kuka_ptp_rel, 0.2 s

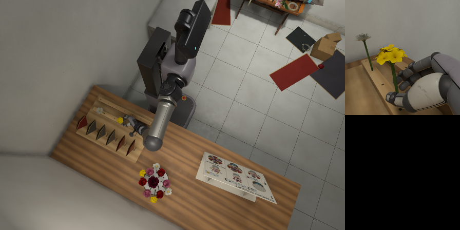R joints 119 78 -48 114 96 48 79, -181 -395 83, -73 -43 -53, -58 80 14, 13, tips 13 27 105, 17 52 105, 3 53 105, -11 52 103. Torso joints 830. Base. Camera 231 -488 1427, -9 21 -97, 90 44 1

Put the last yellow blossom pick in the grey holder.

GRIP(4.7)
SET_thumb({thumb_x 0.0, thumb_y 3.5, thumb_z 0.1})
SET_index({index_x 0.0, index_y -3.8, index_z 0.1})
SET_middle({middle_x 0.0, middle_y -3.6, middle_z 0.1})
SET_ring({ring_x 0.0, ring_y -4.7, ring_z 0.1})
